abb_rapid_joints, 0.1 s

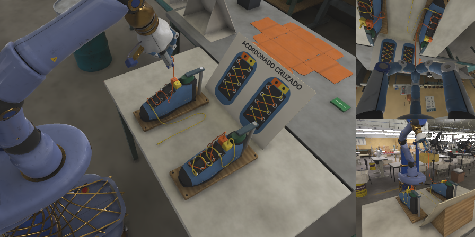R joints 76 30 90 69 -22 82 -74, 542 -111 418, 43 18 -88, 15 95 27, 1, tips 0 -10 133, 8 5 132, -6 3 131. Torso joints 459. Base. Camera 282 -612 856, 31 53 -79, 86 -51 0
MoveAbsJ [76.2,29.8,90.0,69.2,-22.4,81.5,-73.9], vmax, fine, tool0;
g_MoveTo 1.4;
Set_thumb [0.0,-9.9,132.6];
Set_index [7.9,4.8,131.8];
Set_middle [-6.0,3.4,131.3];
Set_torso [458.8];
Set_base [0.0,0.0,0.0];

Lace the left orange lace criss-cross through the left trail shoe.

MoveAbsJ [72.6,31.4,84.1,75.7,-25.5,74.8,-70.4], vmax, fine, tool0;
g_MoveTo 0.0;
Set_thumb [0.0,-6.9,130.6];
Set_index [3.9,1.8,127.8];
Set_middle [-4.0,2.4,129.3];
Set_base [0.0,-0.1,0.0];
